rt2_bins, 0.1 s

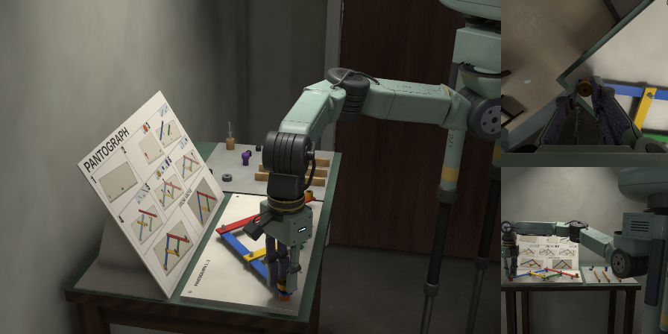R 867 54 51, 0 1 -100, 0 -100 -1, 24. Base. Camera 1481 759 706, -55 -72 -42, -79 61 0

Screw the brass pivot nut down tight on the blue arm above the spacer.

0 128 128 128 128 128 87 254 128 128 128
